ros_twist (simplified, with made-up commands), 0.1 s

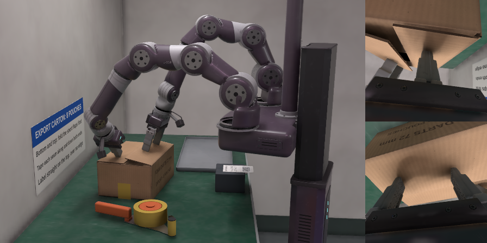R 463 -19 159, 32 4 -95, -7 100 2, 93. L 537 105 153, 4 -67 -74, 100 7 0, 0. Base. Camera -319 1508 658, 38 -90 -23, -92 -39 0

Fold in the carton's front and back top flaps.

right_twist: {linear: {x: -0.026, y: -0.001, z: 0.082}, angular: {x: 0.00, y: 0.00, z: 0.00}}
right_gripper: {position: 0.094}
left_twist: {linear: {x: 0.022, y: 0.004, z: 0.110}, angular: {x: 0.01, y: 0.03, z: 0.00}}
left_gripper: {position: 0.015}
cmd_vel: {linear: {x: 0.000, y: 0.000}, angular: {z: 0.00}}
